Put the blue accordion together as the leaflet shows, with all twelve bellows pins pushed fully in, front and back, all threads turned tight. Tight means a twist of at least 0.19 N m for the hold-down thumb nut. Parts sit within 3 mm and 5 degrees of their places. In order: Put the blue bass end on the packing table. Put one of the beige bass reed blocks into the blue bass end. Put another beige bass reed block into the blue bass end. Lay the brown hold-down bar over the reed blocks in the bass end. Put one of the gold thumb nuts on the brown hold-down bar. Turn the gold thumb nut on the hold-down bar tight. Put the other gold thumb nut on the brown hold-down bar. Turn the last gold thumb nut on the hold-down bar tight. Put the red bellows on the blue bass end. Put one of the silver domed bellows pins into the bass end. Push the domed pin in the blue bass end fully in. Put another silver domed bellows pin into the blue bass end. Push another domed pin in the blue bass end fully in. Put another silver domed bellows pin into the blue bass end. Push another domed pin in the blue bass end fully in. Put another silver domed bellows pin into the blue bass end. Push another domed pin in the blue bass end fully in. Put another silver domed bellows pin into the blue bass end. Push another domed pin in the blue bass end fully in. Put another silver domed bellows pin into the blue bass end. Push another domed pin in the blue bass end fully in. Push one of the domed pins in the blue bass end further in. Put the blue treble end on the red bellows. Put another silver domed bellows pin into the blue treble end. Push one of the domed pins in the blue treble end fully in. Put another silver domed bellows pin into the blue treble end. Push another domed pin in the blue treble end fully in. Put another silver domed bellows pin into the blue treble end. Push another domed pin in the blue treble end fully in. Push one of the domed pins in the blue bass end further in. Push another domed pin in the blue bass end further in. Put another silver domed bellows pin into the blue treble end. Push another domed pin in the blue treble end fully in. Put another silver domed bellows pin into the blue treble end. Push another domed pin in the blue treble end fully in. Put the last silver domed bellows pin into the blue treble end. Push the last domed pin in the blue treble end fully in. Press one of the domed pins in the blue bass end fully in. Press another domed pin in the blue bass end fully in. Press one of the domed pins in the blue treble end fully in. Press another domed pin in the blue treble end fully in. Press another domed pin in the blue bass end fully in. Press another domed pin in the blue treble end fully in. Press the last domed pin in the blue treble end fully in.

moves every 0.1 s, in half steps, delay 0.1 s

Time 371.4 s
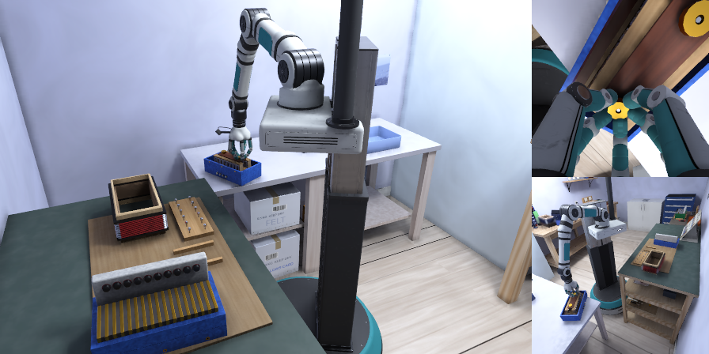C526 R466681683500600499586500551020t500480646i517497645m512511645r490515645l480498646e488531636

Rt500499499i500500499r499500499
Rt500499499i501500499m500501499l500498499
Rt500496499i504499499m501504499r497503499l497497499
Rt500496500l496496500
Rr499502500
Rt500499501i501500501r500500501l499499501
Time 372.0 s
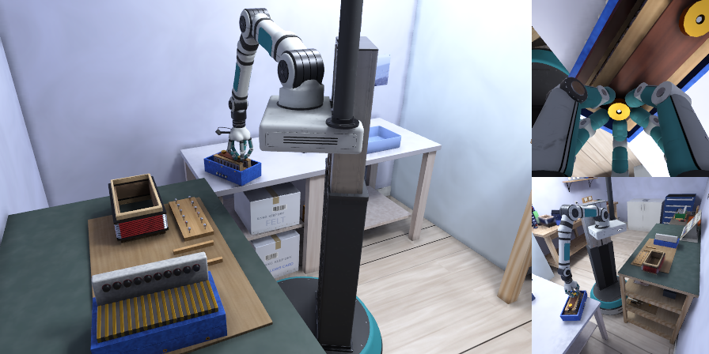C526 R466682683500600499586500551027t500476645i521496644m513515644r487517644l476494645e488531636

hold
Rm500499500l501501500
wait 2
R501484496500504500500
R499470494
R501462496i501499500m501503501r499501500l499499500
R502466497t500499500i502497501m502505502r498503501l499498501
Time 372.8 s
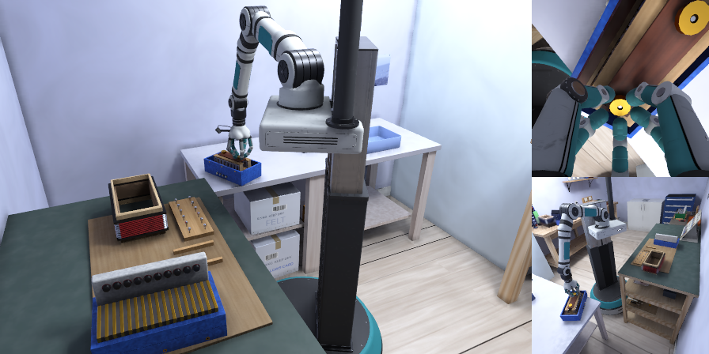C526 R466678682500600499587500549027t500476646i521496645m513515644r487517645l477495646e488527634

R501478498i503497502
Rt500498501m502504502r498503502l499498501
Ri502499501
hold
Ri502499501r500501500l499499500
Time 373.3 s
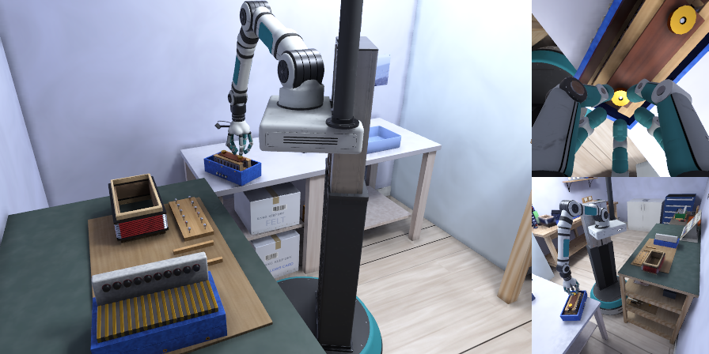C526 R466674682500600499587500549035t500474647i524493646m515520646r485520647l476492647e489525633

Rt500491503i513495504m505508503r495508503l486496504
Rt500471506i536488507m517525506r482525506l464488507
Rt500454504i569477494m529540504r471540504l431478495
Rt500447497i573476481m530541498r470541498l427476481
Ri553482478m523532494r477532494l447483478
Rt500480494
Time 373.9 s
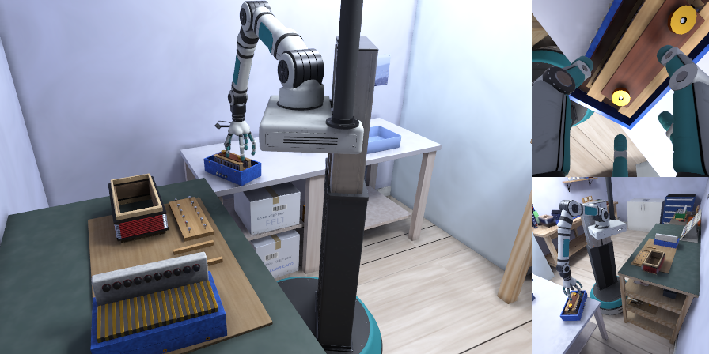C526 R466674682500600499587500549121t500430652i583473648m540555652r460555652l416473648e489525633

Ri512496490l489496491
Rl494498495
hold
R500494497t500506500m499499500r501499500
R485482487502492501500m497496500r503496500
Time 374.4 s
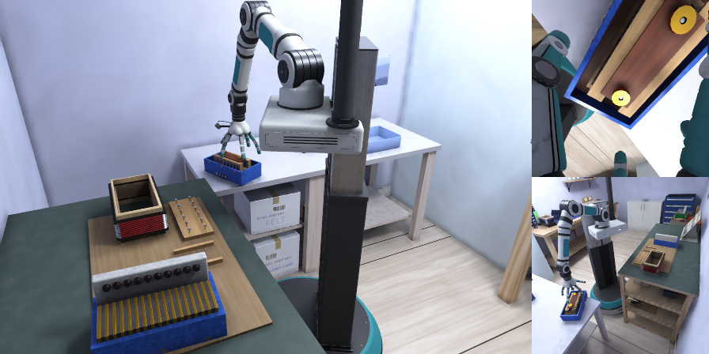C526 R466674682500600499587500549158t500410646i612463629m552573647r447573647l387463629e489525633

R466464476502482501500
R441442458500470500500m498497500
R422424444500460500500t500502501m499499501r501499501
R415416430500452500500t500509502i499501502m496494502r504494502l502501502
R416418421500450500500t500499500i501500500m500499500r500500499l499500499
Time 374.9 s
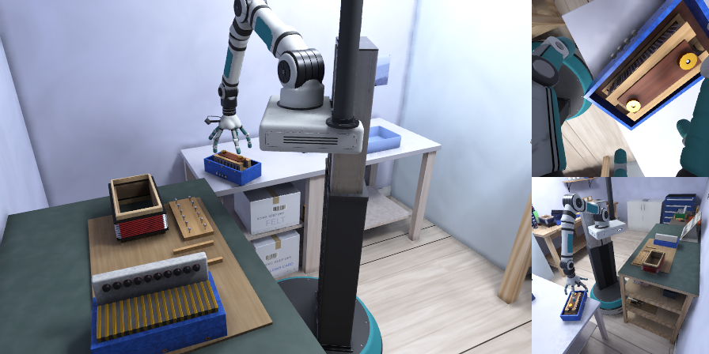C526 R452661673500600500572500569152t500417647i612463629m549568647r450569647l388464630e481512622

R421422414500450500500t500504501i498501502m497495501r503496501l501500500
R424426410498448499500t500495498i499500500m502503498r498502498l498499498
R427430402497446500500t500497499i500500499l497499497
R429434396499444502500i502499499l497499497
R434438392499444502500l498499498
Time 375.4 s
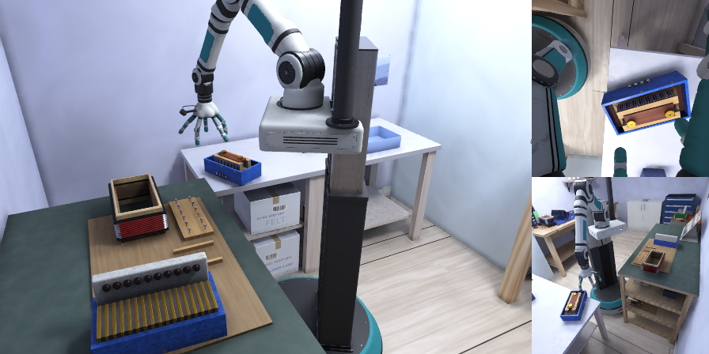C526 R430641649500600500531500595149t500417647i612464629m549567647r451567647l389464631e475497603

R438444387498442499500l498499498
R443450383498440499500
R445454380497440500500l499500499
R450458376499438502500
R454464374499436502500
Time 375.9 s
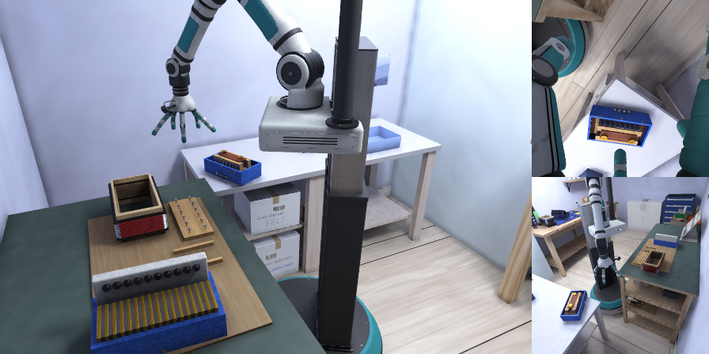C526 R414627618500600500476500597152t500416647i613463629m549568646r451568646l387463629e474488584

R457470371497436500500
R461476369498436499500
R465482367498436499500
R470488366497434500500
R473492365497434500500
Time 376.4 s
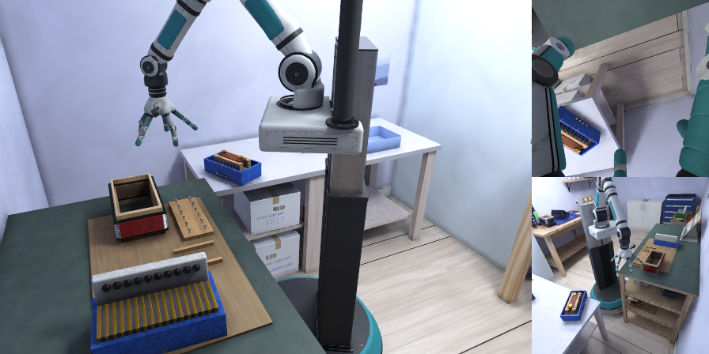C526 R402621583500600501425500567152t500416647i613463629m549568646r451568646l388463629e472486567

R477498363499436502500
R480504363497436500500
R484510364497436500500
R490516365497438500500
R495522366499440502500
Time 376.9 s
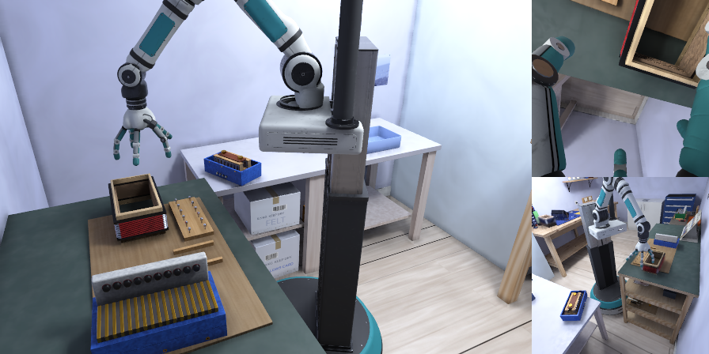C526 R396622550500600500402500518152t500416647i613463629m549568646r451568646l387463629e469488555

R499526367499442502500
R504528373497444500500
R506524401498456499500
R508516434498472499500
R505508469497486500500
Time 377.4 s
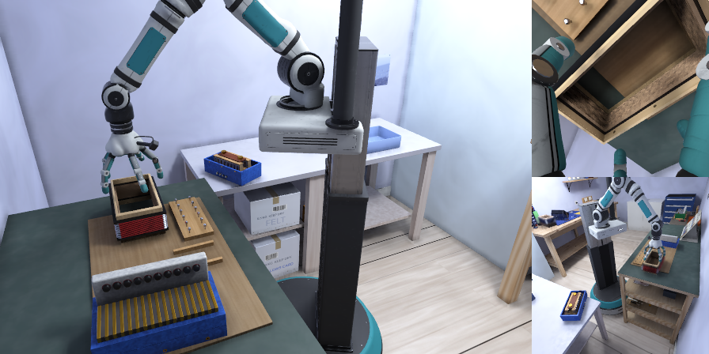C526 R396629515501600501406501465152t500416647i613463629m549568646r451568646l388463629e464495538

hold
R503498502
hold
hold
hold
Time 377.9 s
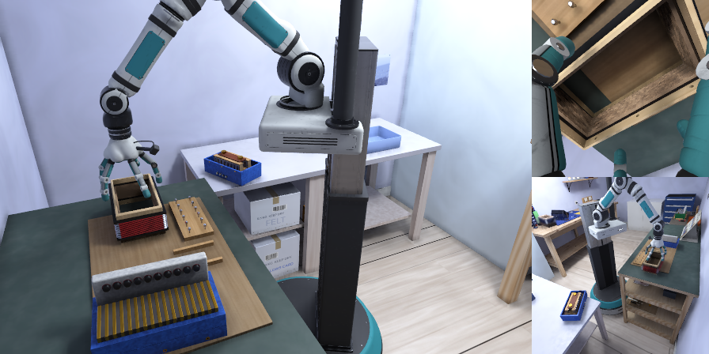C526 R396630512500600500408500462152t500416647i613463629m549568646r451568646l387463629e464495537

R502498504
R503498507
hold
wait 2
R503506500
R504516501
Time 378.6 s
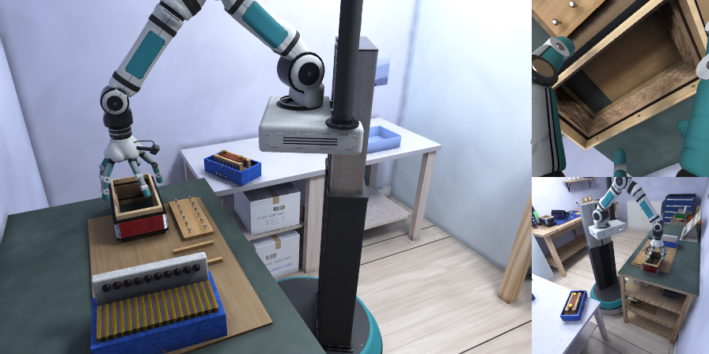C526 R396630512500600500408500462152t500416647i613463629m549568646r451568646l387463629e464495537

R504524501502502501500
R503526502
R502522501
R502516501
R502508501
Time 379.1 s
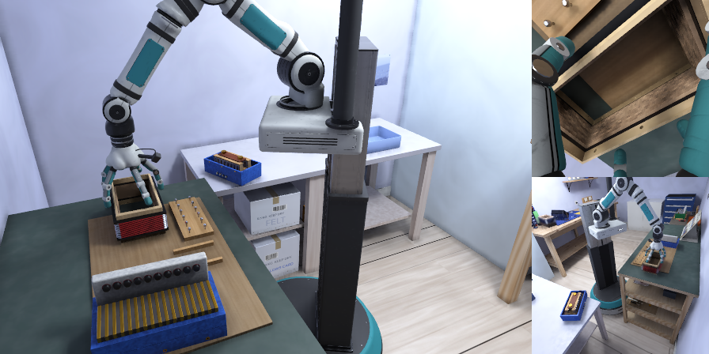C526 R396637512500600500407500463152t500416647i613463629m549568646r451568646l387463629e461499536

hold
hold
hold
Rt500504500m498496500r503497500
Rt500507500m496494500r505494500
Rt500510500m494491500r506492500
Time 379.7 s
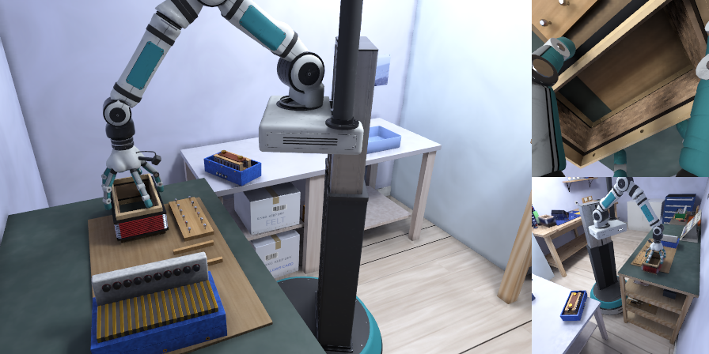C526 R396637512500600500407500462147t500418647i613463629m548566646r452566647l387463629e461499536

Rt500510500m493491500r506491500
Rt500506500m493491500r506491500
Rt500499501m498496501r502497501
Rt500509503i496502504m495491502r506491502l504501503
Rt500520502i494502505m491485501r510484501l506502505
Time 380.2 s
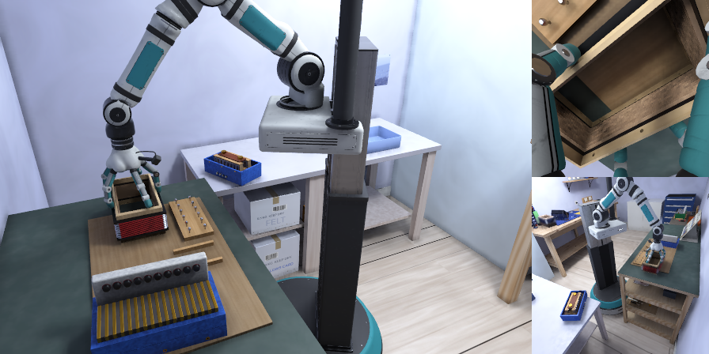C526 R396637512500600500407500462131t500423647i612463630m542558647r458559647l388464630e461499536

Rt500524501i494502505m489483501r511482501l506502505
Rt500526499i494502505m488480499r512479499l506502505
Rt500526499i494502505m489479499r511478499l506502505
Rt500526499i494502505r510478499l506502505
Ri494502505m491479499r508478499l506502505
R503494502t500526500i494502505
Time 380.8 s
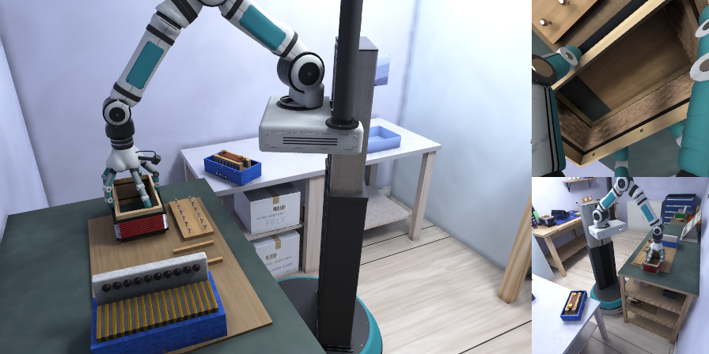C526 R396637512500600500407500462127t500425647i606465635m540557647r461558647l393465634e461499536

R504486501i494503504m492479499r507478499l506502505
R503470502
R502448501t500526500i496502503m494479500r506478499l506502504
R499436512499504502500i494502504r506478499l503502502
R498438530498510499500
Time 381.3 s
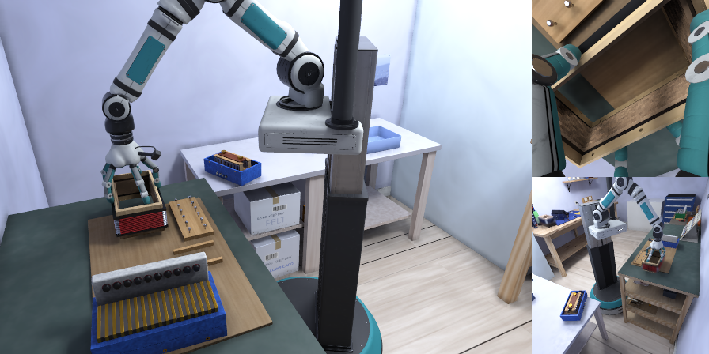C526 R397630512500600500407500463127t500424647i602467638m539557647r460557647l399466639e465494538

R496456561498522499500m495478499r505477499l504502503
R493484593498536499500l506502504
R494502616500544500500i497501502r504477499l505502503
R498510626501548498500i497501501m496479499l503501502
R503510627500550500500r503478499l503501502
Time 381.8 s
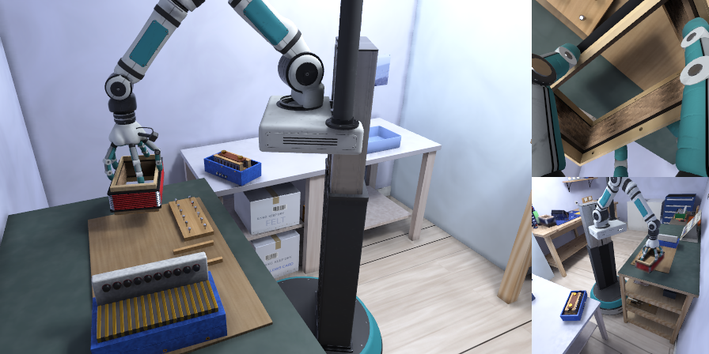C526 R395625534500600499400500490126t500423647i595469643m540556647r460556647l401468640e466490549

R506510627500552500500m497479499l504501502
R508510626500552500500i497501502r503478499l502501501
R513510627500552497500i496501502m498478499l502501501
R517510628498552499500r502477499l502501501
R518510626500552500500
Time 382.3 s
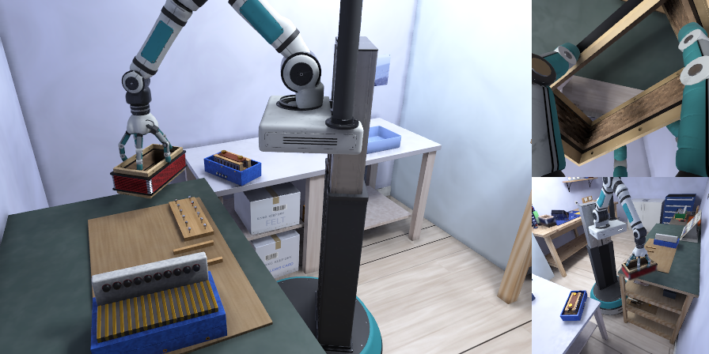C526 R397629568500600498407501538126t500422647i591470645m540555647r460555647l405469643e465491565

R524510625501550498500
R527510625501550498500m500479499r501478499l503501501
R530510624500552500500
R532508624500552500500
R536508622500552500500m501479499r500478499l502501501
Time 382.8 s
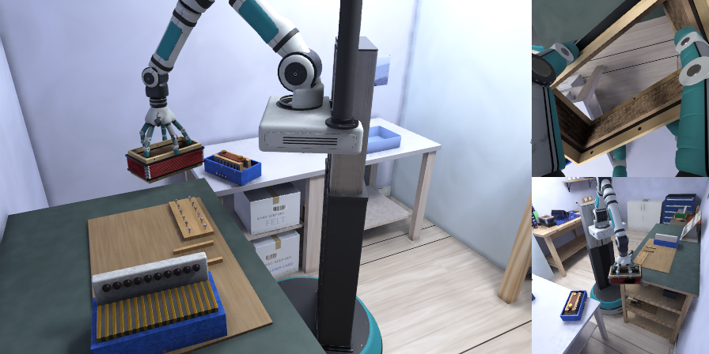C526 R403633597500600497432502573126t500421646i589471645m540554647r459554647l409470644e466493578

R540510619498550499500
R541510618498550499500
R544510617500550500500m502479499r499478499
R550510616501548498500
R554510614500548500500
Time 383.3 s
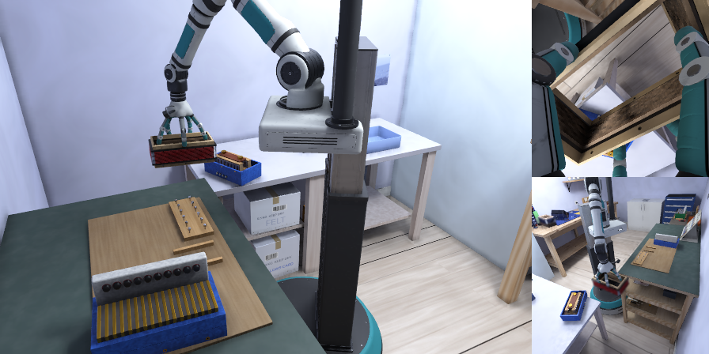C526 R414636629498600496473504596126t500421646i589471645m540554647r459554647l411471645e470497595

R558510612500548500500m502479498r498478498
R562510610500546500500
R564510607498546499500m503479498r497478498
R568510605498546499500
R572510603500544500500
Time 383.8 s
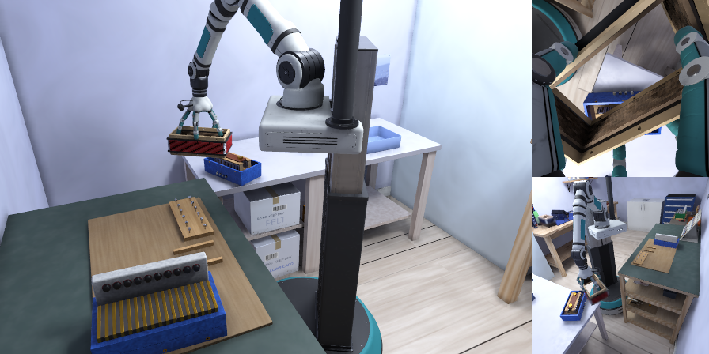C526 R431641662497600495521505598126t500421646i589471645m540553647r459553647l411471645e479504614

R577510599500542500500
R579512596500542500500
R580512591500542500500
R572522575499536502500
R556536552499526502500
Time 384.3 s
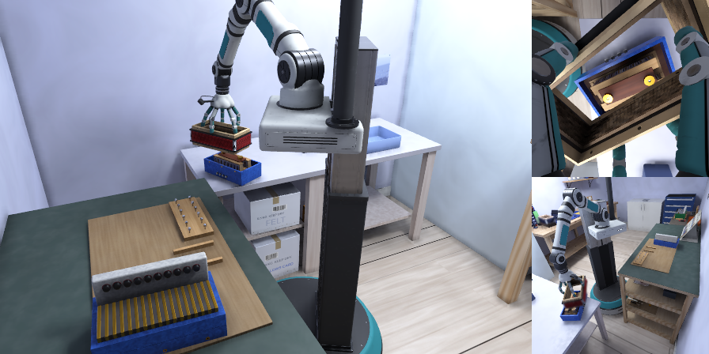C526 R452645688495600496557506582126t500421646i589471645m541553647r459553647l411471645e489513627

R534550529500516500500
R513558509
R501552498
R499538494
R500518497
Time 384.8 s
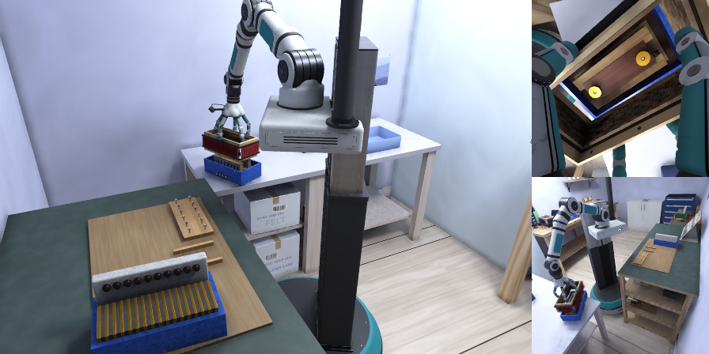C526 R457660694495600495565507576126t500421646i589471645m541553647r459553647l411471645e490523633

hold
hold
hold
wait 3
R501494496
hold
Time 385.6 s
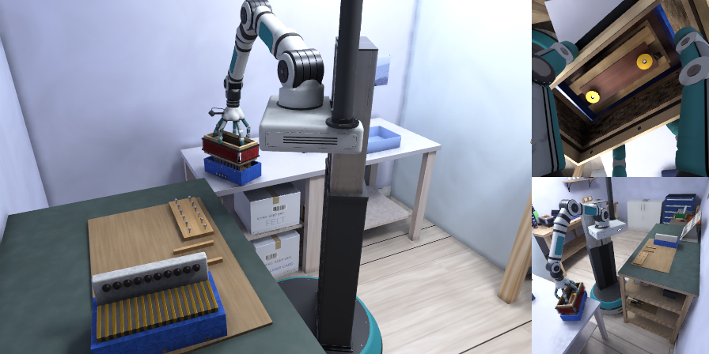C526 R457662694495600496565507576126t500421646i589471645m541553647r459553647l411471645e489524633

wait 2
R503496500
R504500501499500502500
R506504502
R506506502499500502500
R504506501
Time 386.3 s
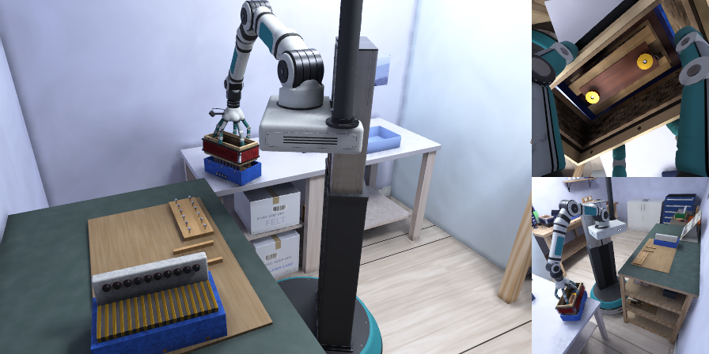C526 R458663694494600495565507576126t500421646i589471645m541553647r459553647l411471645e490525634

R503506502499500502500
R503504502t500531500m504480498r497479498
R503504500
R502506497
R502508497
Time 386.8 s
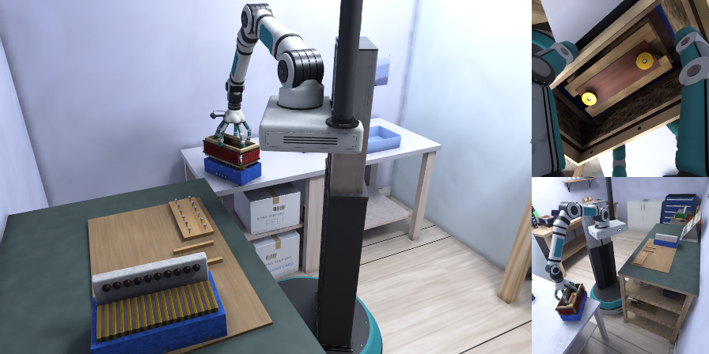C526 R458666695494600495565508576126t500421646i589471645m541553647r459553647l411471645e490528635

R501506498
R506502499
R510498500
R510498500
R508496499
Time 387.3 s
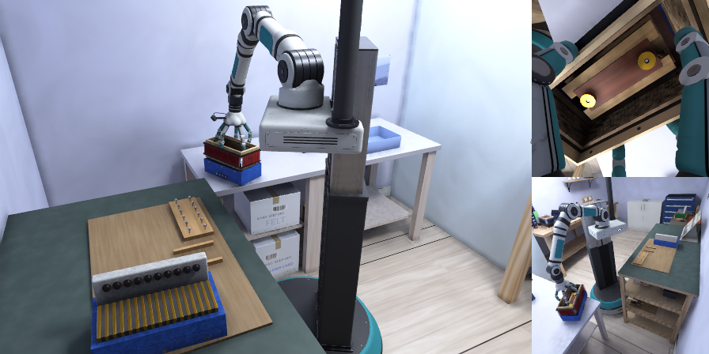C526 R459668695494600495565508576126t500420646i589471645m541553647r458553647l411471645e490529636

R502496497501500498500
R498498496503500495500
R496502495505500493500
R495504494505500493500
R493504495503500495500
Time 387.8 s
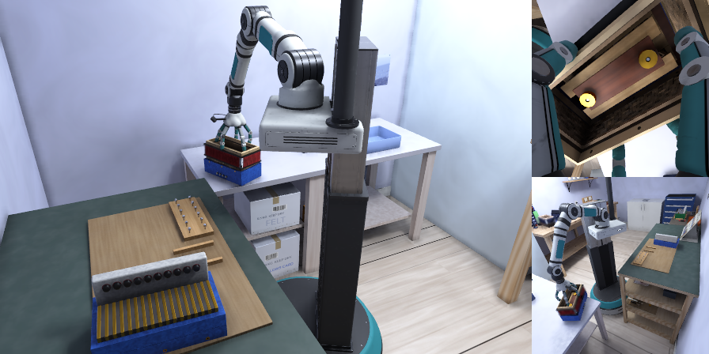C526 R459669694497600497565504576126t500420646i589471645m542553647r459553647l411471645e488530635

R493504495502500497500
R498506496
R500506497
R500504497500500500500
hold
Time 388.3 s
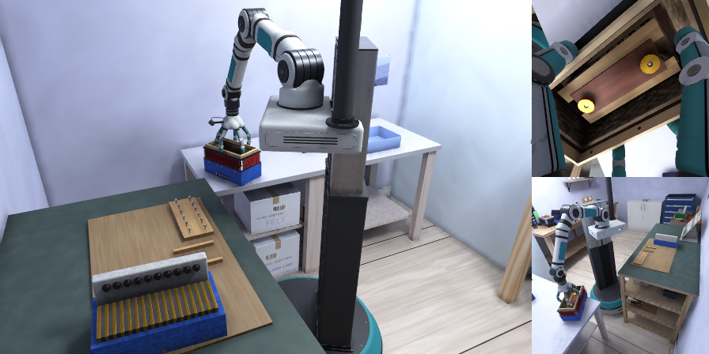C526 R458672694500600499565501576127t500420646i589471645m541553646r458553647l411471645e487531635

hold
R501496498500500500500
hold
hold
hold
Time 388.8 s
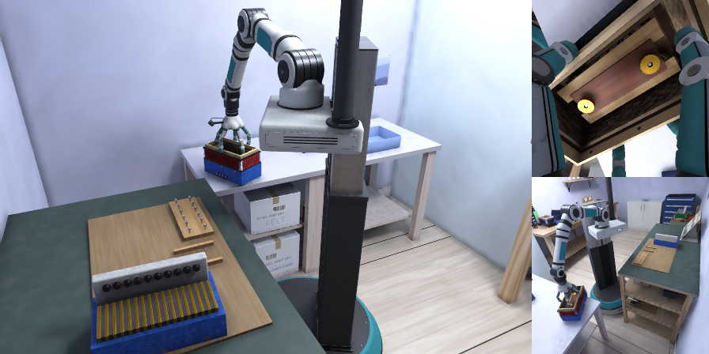C526 R458672694500600499565501576127t500420646i589471645m541553646r458553647l411471645e486531635

R501494498
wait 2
Rr499480499
R501498498t500527501m502484499r500483499
Rt500511502m500494500r500494500
Rt500499500m501500500r499500500
Rm501500500r499500500
Rm501500500r499500500
Rt500500501m501500500r499500500
Rt500499500m502502500r498502500
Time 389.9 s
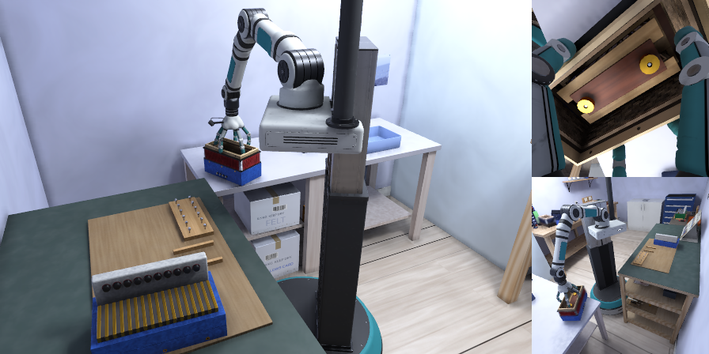C526 R458672694500600499565501576132t500417646i589471645m542555646r457555647l411471645e486531635

Rt500495500i506498497m505506500r495506500l494498497
Rt500493500i513496492m509514500r491514500l487496492
Rt500495500i516495490m506511500r494511500l484495491
Rt500500501i513496491r498506500l485495490
Rt500503501i510497492l494498496
Rt500504501m499500500r501500500l490497492
